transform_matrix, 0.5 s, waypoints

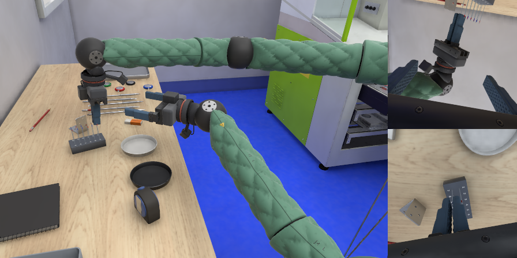R 1044 -407 84, 8 3 -100, -29 96 0, 5. L 908 -321 170, 85 -52 0, 52 85 0, 110. Camera 936 464 541, -20 -84 -51, -98 22 2
right matrix: -0.954 -0.289 0.081 1.044 -0.288 0.957 0.026 -0.407 -0.085 0.002 -0.996 0.084; gripper: 0.005
left matrix: 0.002 0.525 0.851 0.908 0.001 0.851 -0.525 -0.321 -1.000 0.002 0.001 0.170; gripper: 0.110

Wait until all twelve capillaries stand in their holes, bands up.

right matrix: -0.954 -0.289 0.082 1.035 -0.288 0.957 0.026 -0.406 -0.086 0.002 -0.996 0.169; gripper: 0.045
left matrix: 0.002 0.525 0.851 0.908 0.000 0.851 -0.525 -0.321 -1.000 0.002 0.002 0.171
